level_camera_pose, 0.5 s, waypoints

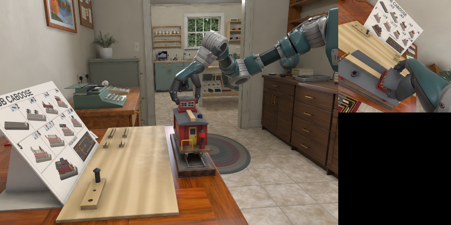R 57 170 902, 0 100 0, -100 0 -6, 51, tips 15 14 124, 24 79 125, 7 79 125, -10 43 56, -22 42 51. Base. Camera 358, -1 23 97, 100 3 0
R514542475500600500400500494051t500500500i500500500m500500500r500500500l500500500 B500500500

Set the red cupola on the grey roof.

R514544476501600500400501494036t501514498i500493499m500492498l501498501
